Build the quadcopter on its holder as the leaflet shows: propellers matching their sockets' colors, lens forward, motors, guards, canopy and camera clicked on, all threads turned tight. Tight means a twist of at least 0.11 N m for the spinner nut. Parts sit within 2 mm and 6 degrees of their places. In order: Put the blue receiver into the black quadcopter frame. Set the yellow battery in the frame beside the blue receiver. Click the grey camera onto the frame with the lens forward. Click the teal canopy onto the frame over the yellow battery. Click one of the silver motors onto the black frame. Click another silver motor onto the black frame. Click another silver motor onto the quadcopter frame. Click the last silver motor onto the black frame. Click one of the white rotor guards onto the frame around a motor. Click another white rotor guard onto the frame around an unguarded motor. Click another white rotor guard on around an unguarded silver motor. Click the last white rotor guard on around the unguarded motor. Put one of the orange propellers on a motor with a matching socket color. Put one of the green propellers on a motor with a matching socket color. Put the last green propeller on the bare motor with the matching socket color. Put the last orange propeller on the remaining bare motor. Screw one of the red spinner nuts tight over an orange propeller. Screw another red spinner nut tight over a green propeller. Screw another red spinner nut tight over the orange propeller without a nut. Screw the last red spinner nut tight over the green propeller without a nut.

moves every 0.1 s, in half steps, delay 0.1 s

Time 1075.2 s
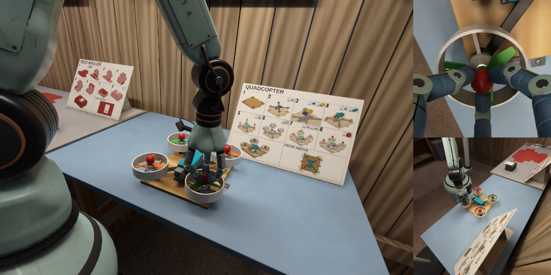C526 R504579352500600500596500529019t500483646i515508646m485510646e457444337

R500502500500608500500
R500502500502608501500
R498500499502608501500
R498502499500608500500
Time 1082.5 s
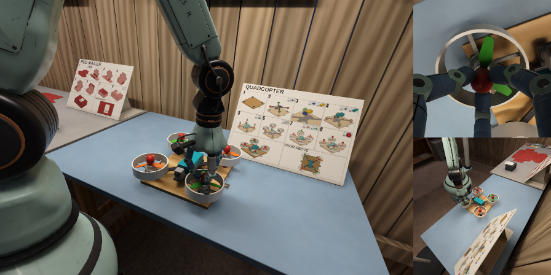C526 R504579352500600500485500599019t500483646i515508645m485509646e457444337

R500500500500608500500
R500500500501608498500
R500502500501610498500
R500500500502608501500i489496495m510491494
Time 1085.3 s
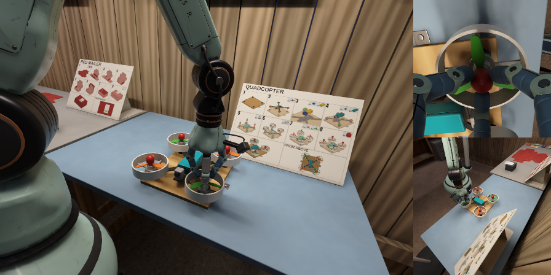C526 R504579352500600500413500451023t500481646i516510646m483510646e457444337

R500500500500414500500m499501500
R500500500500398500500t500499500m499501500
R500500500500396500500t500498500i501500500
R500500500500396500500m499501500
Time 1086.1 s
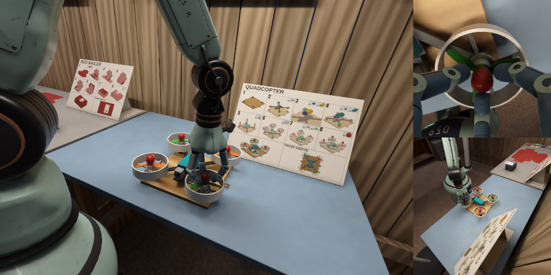C526 R504579352501600500537500407029t500477646i520512647m481511646e457444337

R500500500499398502500
R500500500499396502500
R500500500500396500500
R500500500500398500500
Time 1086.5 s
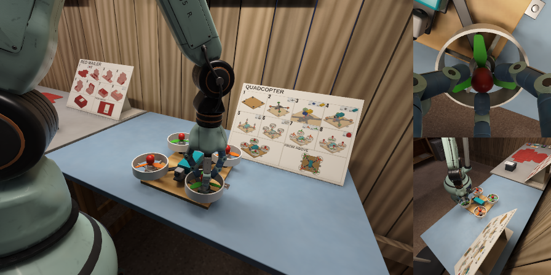C526 R504579352500600500592500460030t500477646i520512647m481511646e457444337

R500500500498396499500
R500500500498394499500
R500500500500396500500
R500500500500398500500
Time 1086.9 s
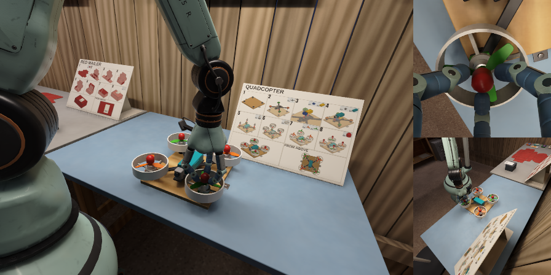C526 R504579352500600500593500538030t500477646i520512647m481511646e457444337

R500500500500398500500
R500500500497396500500
R500500500498396499500
R500500500500396500500
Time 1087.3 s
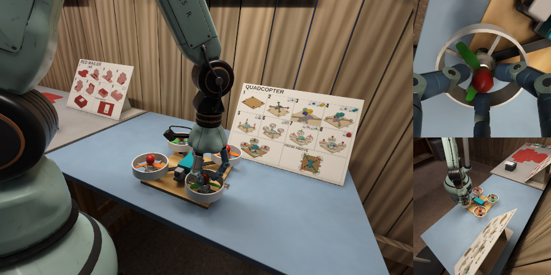C526 R504579352500600500539500592030t500477646i520512647m481511646e457444337

R501500498500396500500
R500500500498396499500
R500500500498400499500
R500500500498424499500
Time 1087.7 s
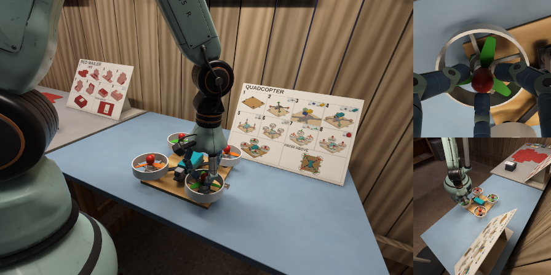C526 R504579352500600500461500592030t500477646i520512647m481511646e457444337

R500500500500452500500
R500500500499472502500
R500500500500486500500
hold
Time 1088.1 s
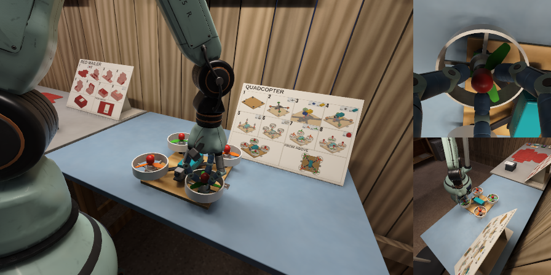C526 R504579352500600500433500574030t500477646i520512647m481511646e457444337

R500500500500500500500
hold
hold
Rt500504501i495497500m503498501
hold
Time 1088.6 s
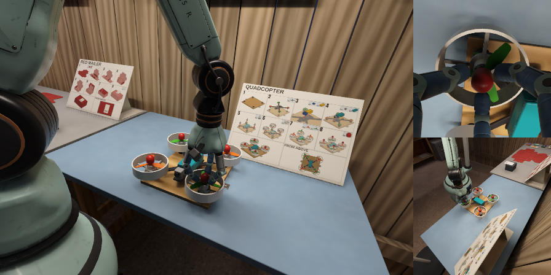C526 R504579352500600500432500574030t500477646i520512647m481511646e457444337

R500498500500502500500t500504500i495497500m504498500
Rt500506500i495497500m505497500
R500500500500502500500t500506500i499499500m503498500
R500500500500504500500t500504498i494497497m505497497
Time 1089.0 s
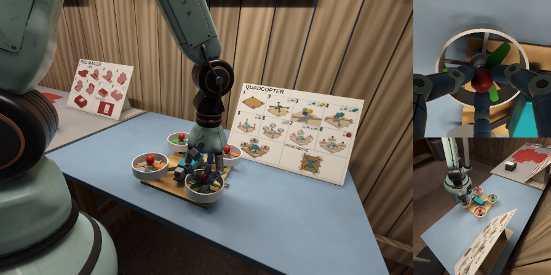C526 R504579352500600500433500574021t500482647i516509648m483510647e457444337

R500502500500514500500t500509494i486492492m513492492
R500502500500528500500t500515491i478487486m521488487
R500500500500556500500t500517491i477487485m522487486
R500500500500584500500i477488486m521488487
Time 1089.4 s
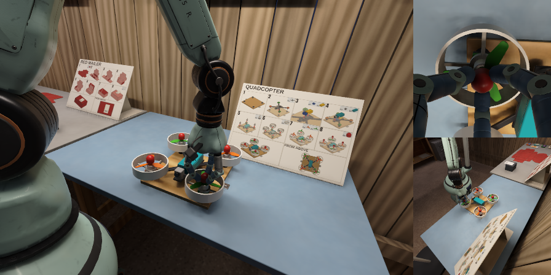C526 R504579352500600500442500581018t500483646i515508647m485509646e457444337

R500500500500594500500t500516492
R500502500502598501500i477489486
R500502500502600501500
R500502500500598500500
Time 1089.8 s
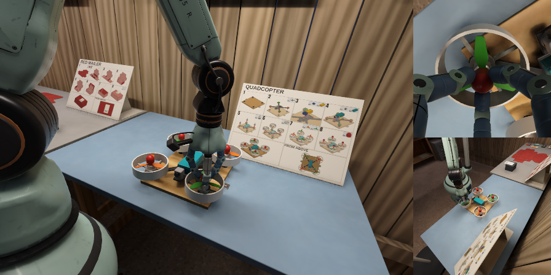C526 R504579352500600500506500600018t500483646i515508647m485509646e457444337

R500502500500596500500
R500502500501596498500
R500502500501598498500
R500502500502598501500
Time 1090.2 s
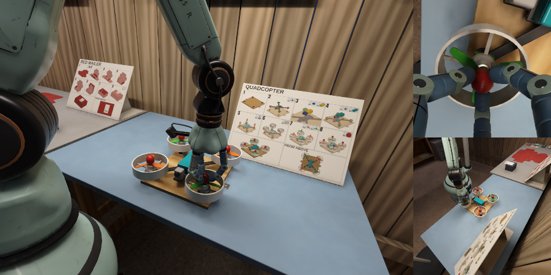C526 R504579352500600500572500570018t500484646i515508647m485509646e457444337

R500502500502598501500
R500502500500598500500
R500502500500598500500
R500502500500598500500
